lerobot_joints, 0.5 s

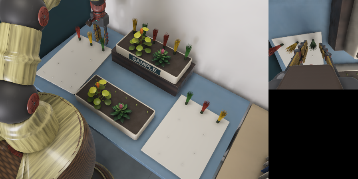R joints -24 50 34 53 -1 43 24, 686 291 100, 0 -1 -100, 1 -100 1, 46. Torso joints 377. Base. Camera -54 -436 1053, 48 32 -82, 58 -81 3
{"j1.pos": -24.0, "j2.pos": 50.0, "j3.pos": 33.6, "j4.pos": 53.3, "j5.pos": -0.7, "j6.pos": 43.0, "j7.pos": 24.2, "grip.pos": 35, "t1.pos": 377.3, "forward.pos": 0.0, "left.pos": 0.0, "turn_left.pos": 0.0}

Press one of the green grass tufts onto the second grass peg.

{"j1.pos": -23.8, "j2.pos": 49.9, "j3.pos": 33.7, "j4.pos": 53.4, "j5.pos": -0.1, "j6.pos": 42.8, "j7.pos": 23.6, "grip.pos": 0, "t1.pos": 377.3, "forward.pos": 0.0, "left.pos": 0.0, "turn_left.pos": 0.0}
